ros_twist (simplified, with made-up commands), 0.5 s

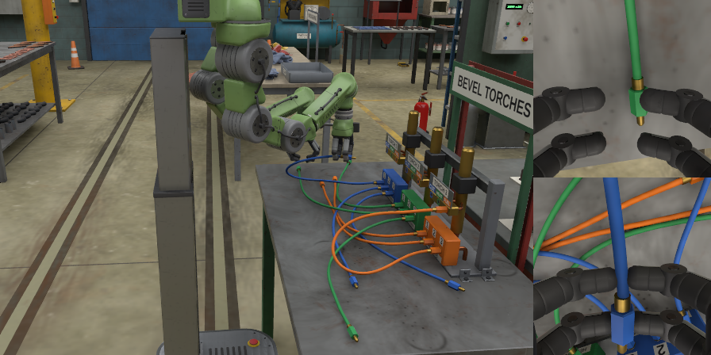R 441 94 144, 3 -2 -100, 43 90 0, 4, tips 18 -9 129, 18 10 129, -18 12 129, -18 -13 129. L 363 382 45, 3 4 -100, -96 28 -2, 22, tips 19 19 131, 18 -19 131, -18 -19 131, -18 19 131. Base. Camera -38 -1585 738, 12 93 -36, 99 -13 1

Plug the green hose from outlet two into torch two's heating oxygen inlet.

right_twist: {linear: {x: 0.149, y: 0.065, z: 0.021}, angular: {x: 0.00, y: 0.00, z: 0.73}}
right_gripper: {position: 0.000}
right_thumb: {thumb_x: 0.000, thumb_y: 0.000, thumb_z: 0.000}
right_index: {index_x: 0.000, index_y: 0.000, index_z: 0.000}
right_middle: {middle_x: 0.000, middle_y: 0.000, middle_z: 0.000}
right_ring: {ring_x: 0.000, ring_y: -0.001, ring_z: 0.002}
left_twist: {linear: {x: -0.025, y: -0.006, z: -0.014}, angular: {x: 0.00, y: 0.02, z: 0.23}}
left_gripper: {position: 0.022}
left_thumb: {thumb_x: 0.000, thumb_y: 0.000, thumb_z: 0.000}
left_index: {index_x: 0.000, index_y: 0.000, index_z: 0.000}
left_middle: {middle_x: 0.000, middle_y: 0.000, middle_z: 0.000}
left_ring: {ring_x: 0.000, ring_y: 0.000, ring_z: 0.000}
cmd_vel: {linear: {x: 0.000, y: 0.000}, angular: {z: 0.000}}
